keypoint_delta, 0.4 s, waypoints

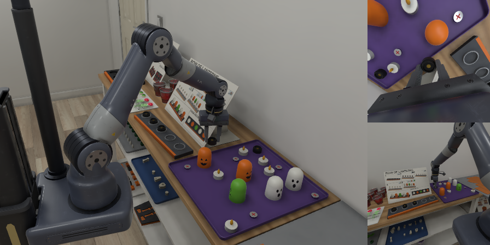R 129 656 1054, 1 100 0, -100 1 -8, 37. Base. Camera 738, 1 48 87, 100 -2 0

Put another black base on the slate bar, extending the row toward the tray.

R413488549486500478510499520 B500500500
